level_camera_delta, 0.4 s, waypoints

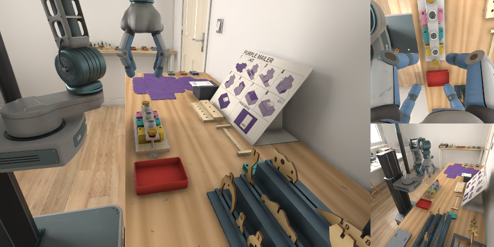R -109 135 590, 0 100 0, 81 0 -58, 79, tips 0 -49 157, 49 0 157, 0 49 157, -49 0 157. Base. Camera 1186, 2 46 89, 100 -5 0

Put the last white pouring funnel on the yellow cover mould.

done
